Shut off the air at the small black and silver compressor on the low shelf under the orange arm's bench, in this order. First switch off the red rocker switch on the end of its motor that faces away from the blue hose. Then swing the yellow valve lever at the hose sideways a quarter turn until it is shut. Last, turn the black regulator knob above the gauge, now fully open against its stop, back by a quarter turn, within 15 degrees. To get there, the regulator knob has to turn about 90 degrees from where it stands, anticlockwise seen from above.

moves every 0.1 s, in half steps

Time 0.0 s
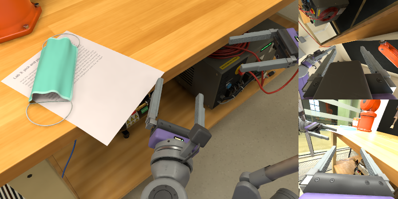C552 R544602364401507489489495599080e623519319 L510601337515507599409463517080e545517251

hold
L504500494
L510500488
L516500482
L517500478
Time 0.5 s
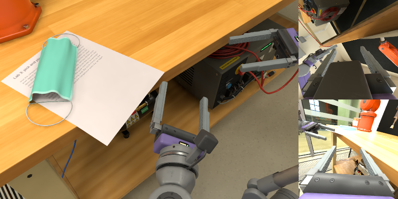C552 R544602364401507489489495599080e623519319 L513601334515507599409463517080e546517251

L518500480
L514500486
L506500492
L502500498
hold
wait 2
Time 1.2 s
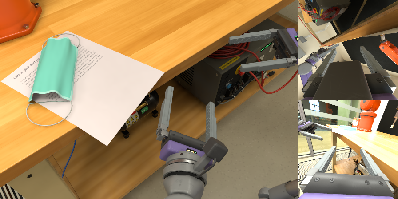C552 R544602364401507489489495599080e623519319 L515601331515507599409463517080e547516249

R500504500 L500504500
R500516500e500514500 L500516500e500514500
R500530500e498528500 L500530500e500528502
R500542500e498538500 L500540500e500538502
R500542500e498538502 L500542500e496540504
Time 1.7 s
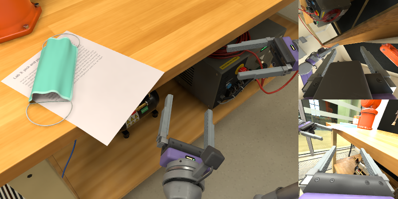C552 R544610364401507489489495599080e622525321 L515608331515507599409463517080e545522251

R500536500e500534498 L498536500e500536502
R498534500e502534492 L498536500e508536498
R500532500e500534494 L500534500e508534498
R500534500e500534494 L500532502e508532498
R500532502e500532494 L500530502e510532498
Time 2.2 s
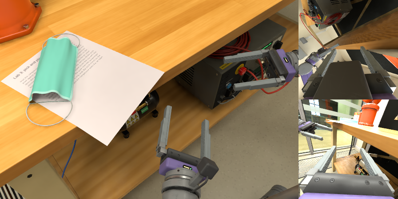C552 R544619364401507489489495599080e622534321 L515618332515507599409463517080e545531252

R500530502e502532490 L500530500e512532496
R500528500e502530490 L500528498e512532498
R500530500e500532492 L498532500e510534498
R500532500e500534490 L500532500e512534498
R500530500e500530492 L500528500e510532498
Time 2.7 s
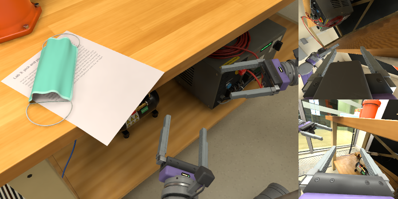C552 R544627364401507489489495599080e621543320 L515626332515507599409463517080e546540252

R500528500e500530492 L500528500e510530498
R500528500e500528492 L500528500e508532500
R500528500e500530492 L500528500e510530498
R500526498e500528494 L502528500e508530500
R500520498e504526486 L502522500e518526494
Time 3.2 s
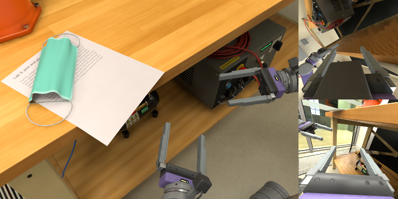C552 R544635364401507489489495599080e621551319 L515634332515507599409463517080e548548252

R502510500e504514490 L502510498e514514494
R502502500
hold
hold
hold
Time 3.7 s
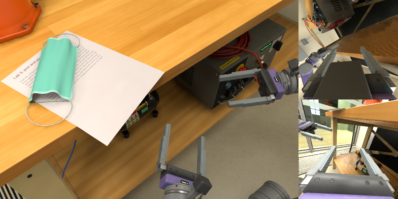C552 R544636364401507489489495599080e621552318 L515635331515507599409463517080e549549251

R492512512500502496495 L488510508498496512500
R485524528500504492486 L474520517495492528495
R475540547500506488500 L461532527489490544500
R469552561500508484476 L449542533485486556491
R464564575500510482500 L433554542480486570500
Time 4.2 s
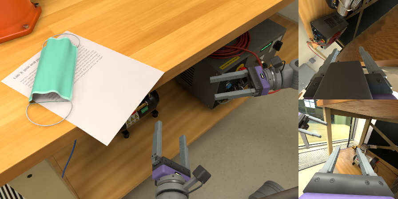C552 R539644373401516494493496600054e619556324 L507641337504517599423437514071e548550253

R460572585500510482486 L421564548472488581495
R458576591500510482500 L415568554466492585500
R460576593500512482487 L413570554462494585494
R460574593500512484500 L411570554456498583500
R460574593498512484486 L411570554454504579495
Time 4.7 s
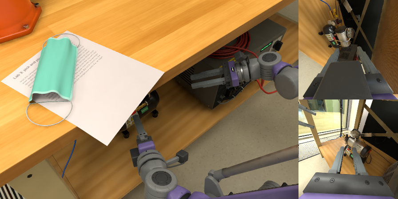C552 R527666401405532504503497600020e611569339 L482662353473541587495409541055e541556262

R458572593498510484500 L411570554452508573500
R456570593498510484487 L411570554450512567495
R456568593498510484500 L411570554447514563500
R454566593498510482500 L413570554447516559500
R450564591498510482500 L415568554447520555500
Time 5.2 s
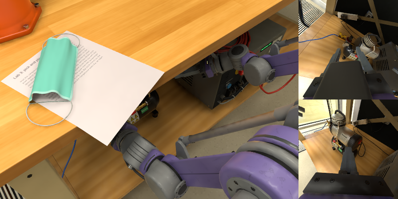C552 R515685427412547510511499599000e604588350 L458681369454555570551452571050e531570276

R446558587498510480500 L419564550449522551500
R450548577498510480500 L427558544453520543500
R453540565498508482500 L437552539459518535500
R459530553498506486500 L449542531469516527500
R467522543498504488500 L459532525474512521500
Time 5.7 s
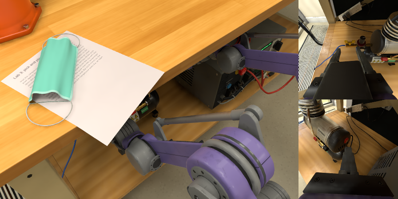C552 R502697445422561514517500599000e598610356 L440695380445561557573501569050e523588287

R477514531498504490500 L470522517482508514500
R484508518500504492500 L482514510488506510500
R492504508 L490506504
R498500502500500500500
R500500500
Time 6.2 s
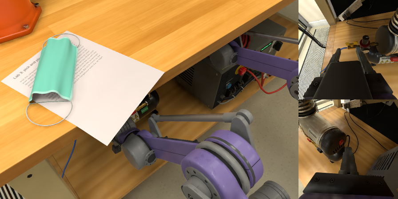C552 R500699449425564514519500598000e596619357 L437697382443562555575511565050e522594290

hold
hold
R496498496
R490496492
R486496492
R484498492
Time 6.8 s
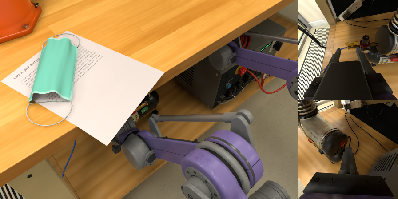C552 R498698448425564514519500598000e595619357 L437697382443561555575511566050e522594290

R486500492 L500502500
R488500492
R490498492
R490498492
R492498494
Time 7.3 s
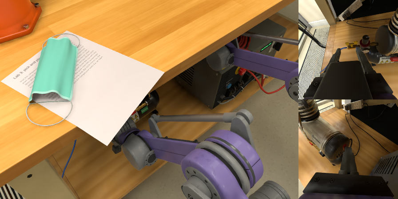C552 R495697446425564515519500598000e594618356 L437698382443561555575511566050e522594290

hold
hold
hold
R512500502 L496500506
R530498503500500500514 L492502512
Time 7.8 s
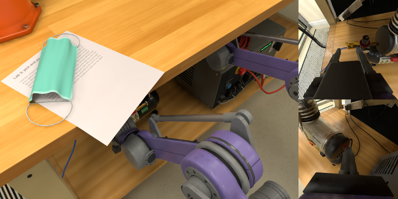C552 R495697446425564515519500598000e594618356 L437698383443561555575511566050e522594290

R554492495 L488508516
R571484476500500500540 L486512518
R577480456500504500500 L484510516
R577480440500508500540 L486502516
R571482438498512500529 L486498516
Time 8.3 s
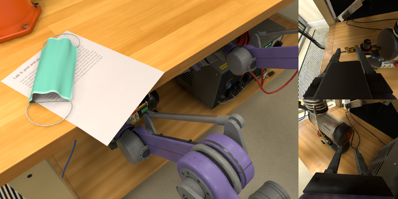C552 R514693437425564518522499597045e601595352 L433700387443562555575511565050e521600291

R563484443498512498529 L482496518
R553486451500510498500 L480494516
R541488461500508500507 L478496508
R529494471498506500500 L478498504
R520498482498504500500 L476498501
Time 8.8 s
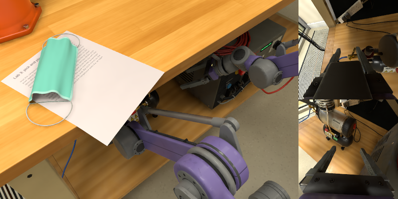C552 R527690425427564524531500595080e605581346 L429699391444562555575511565051e519603292

R508498492500502498500 L478498496
L484500492
R500500500500500500500
L492500496
hold
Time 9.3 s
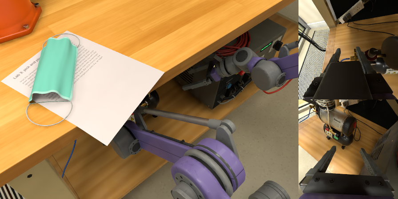C552 R528690424427564525532500595080e605579345 L427698391444562555575510565051e518604292

hold
hold
L504492498500502502500
L516482498500506500500
L530474493502516498500
